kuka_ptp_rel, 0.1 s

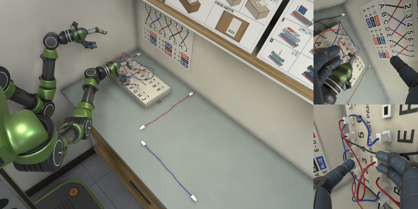R joints -47 42 51 92 49 86, 724 224 96, 77 -5 -64, -64 1 -77, 36, tips 0 -28 146, 12 25 147, -12 25 146. L joints 24 18 132 53 -65 136, 627 313 327, 84 -11 -53, 43 -46 78, 86, tips 0 52 146, 12 -51 146, -12 -51 147. Torso joints 519. Base. Camera 55 -800 1218, 43 49 -76, 75 -66 0

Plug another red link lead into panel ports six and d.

R: PTP_REL {A1 0.01, A2 -0.01, A3 -0.06, A4 -0.05, A5 -0.01, A6 0.08}
R: GRIP(36.5)
L: GRIP(85.8)
